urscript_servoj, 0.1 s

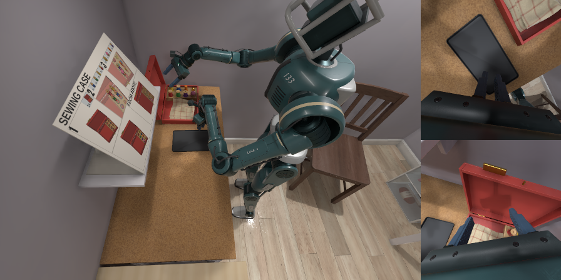R joints 46 32 -38 87 42 -63 -11, 647 -197 257, 66 25 -71, 58 -77 26, 78. L joints 47 15 -69 96 43 -92 36, 426 -3 136, 15 -9 -98, -55 -83 -1, 16. Torso joints 509. Base. Camera 318 651 949, 4 -58 -81, -98 -17 7
servoj([0.7991, 0.5642, -0.6664, 1.5116, 0.7412, -1.1067, -0.1913]) # right
rq_move(73) # right
servoj([0.8210, 0.2581, -1.2043, 1.6825, 0.7441, -1.6073, 0.6237]) # left
rq_move(218) # left
set_torso([0.509])
set_base([0.000, 0.000, 0.0000])

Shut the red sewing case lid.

servoj([0.8421, 0.4887, -0.6457, 1.4667, 0.6627, -1.1337, -0.0436]) # right
servoj([0.8221, 0.2558, -1.2056, 1.6807, 0.7432, -1.6095, 0.6241]) # left
